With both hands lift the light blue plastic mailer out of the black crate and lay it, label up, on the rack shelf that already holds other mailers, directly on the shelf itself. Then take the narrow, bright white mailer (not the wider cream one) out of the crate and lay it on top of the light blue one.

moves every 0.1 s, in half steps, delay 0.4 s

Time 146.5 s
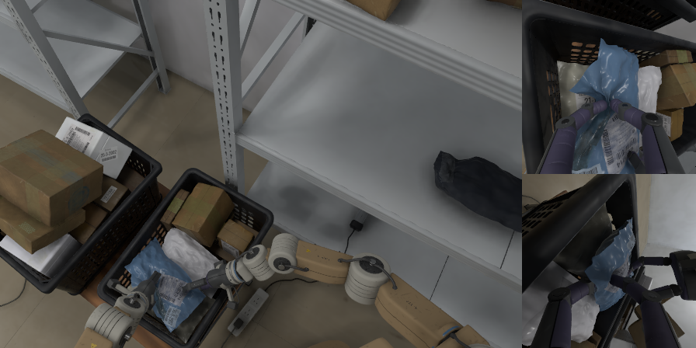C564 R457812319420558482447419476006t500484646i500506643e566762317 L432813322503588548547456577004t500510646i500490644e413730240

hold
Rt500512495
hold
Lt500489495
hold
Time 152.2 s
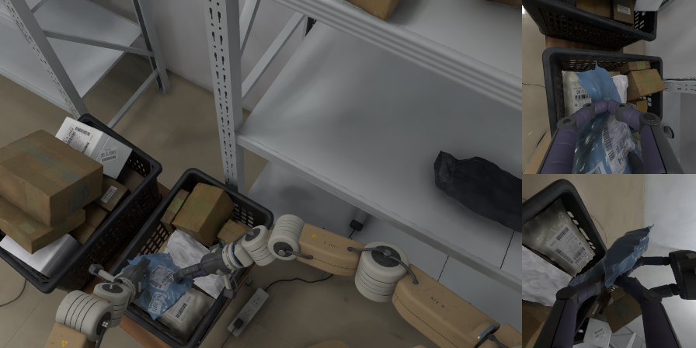C564 R457776319420558482447419476001t500492645i500510645e564723311 L432778322503588548547456577000t500504643i500492644e416706237

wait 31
R504498497 L503498499
R504508497e492512494 L503508499e503522504
R504524495e494530495 L503524499e503542504
R504538495e494544495 L504538497e500554504
R504548495e490548493 L503546499e500558504
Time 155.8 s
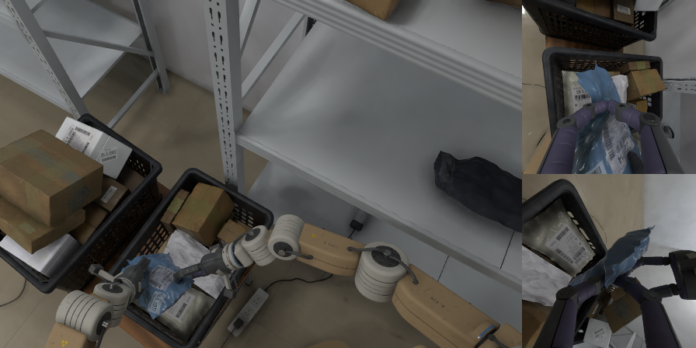C564 R457776319420558482447419476001t500492645i500510645e564723311 L432778322503588548547456577000t500504643i500492644e416706237

R504550495498500499500e490548493 L504550497e500558504
R504544497e492548498 L503546499500500500500e500556504
R505542498e497550501 L504542497e500556504
R505542498e499552502 L504542497e500556504
R504538497e498550504 L503538499e500552504
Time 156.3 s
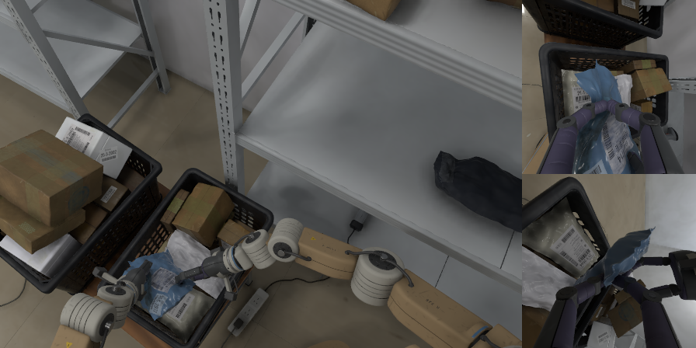C564 R457786319420558482447419476001t500492645i500510644e563734310 L432788323503588548547456577000t500504643i500492644e416719237

R504540497e498552504 L503540499e499554506
R504542497e498552504 L503542499e500556504
R504544497e499554502 L503542499e500556504
R504540497e499554502 L503540499e499554506
R504532497e500552504 L503532499e499552506
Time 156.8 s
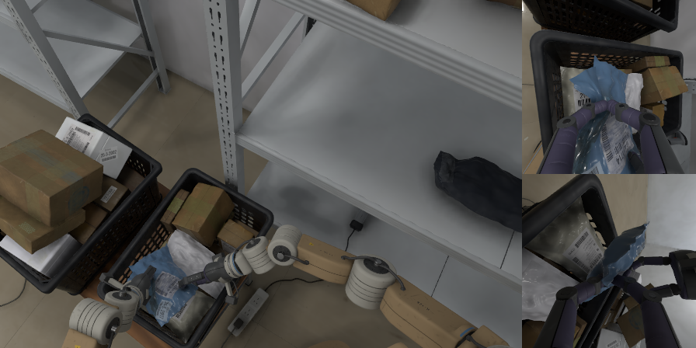C564 R457798319420558482446419476001t500492645i500510644e564749311 L432800322503588548547456577000t500504643i500492644e415733238

R504522497e502544505 L504524497e499546506
R503504499501500503500e499522502 Le500526504
Re496504498 L503498499
hold
L503498499
